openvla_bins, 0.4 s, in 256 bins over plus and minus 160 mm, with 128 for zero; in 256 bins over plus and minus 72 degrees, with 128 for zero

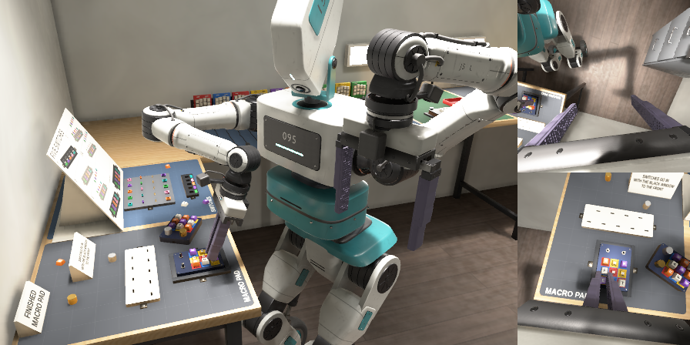R -117 199 1075, -32 89 32, -28 -41 87, 14. L 185 77 680, 1 90 43, 65 32 -69, 128. Base. Camera 1492, -1 -90 -43

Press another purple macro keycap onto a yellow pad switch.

128 135 132 128 128 128 0 128 128 128 128 128 128 255 128 128 128
